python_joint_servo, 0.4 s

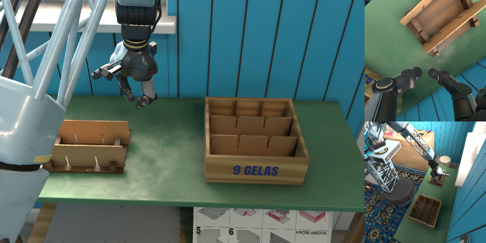R joints 27 45 23 102 -18 29 -43, 759 -90 165, 14 10 -98, 67 72 17, 12, tips 0 -19 176, 30 126 156, 0 16 178, -30 125 157. Torso joints 548. Camera -69 -206 773, 77 -1 -64, -1 -100 0
arm.servo_j([0.468, 0.787, 0.393, 1.784, -0.308, 0.509, -0.752])
arm.gripper.move(0.012)
arm.move_thumb(0.000, -0.019, 0.176)
arm.move_index(0.030, 0.126, 0.156)
arm.move_middle(0.000, 0.016, 0.178)
arm.move_ring(-0.030, 0.125, 0.157)
torso.move(0.548)

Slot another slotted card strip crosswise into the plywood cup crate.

arm.servo_j([0.429, 0.799, 0.389, 1.764, -0.159, 0.552, -0.552])
arm.gripper.move(0.011)
arm.move_thumb(0.000, -0.019, 0.175)
arm.move_ring(-0.030, 0.128, 0.154)
